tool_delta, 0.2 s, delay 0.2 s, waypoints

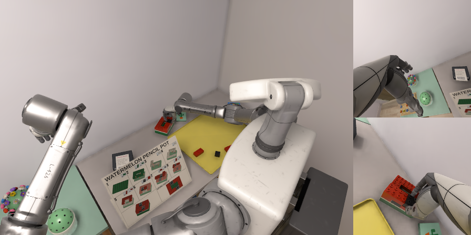R -62 1041 1089, 0 100 -1, -92 1 39, 15, tips 15 29 134, 17 71 135, 7 49 68, -11 47 60. L -390 539 458, 0 100 0, 79 0 -62, 104, tips 9 10 133, 25 -112 135, 6 -113 135, -11 -113 131. Base. Camera 1913, -1 68 73, 100 1 0

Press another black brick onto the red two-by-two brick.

R500500504500500500485t504524493i503477492m500499501r500499500 L499500500 B500500500
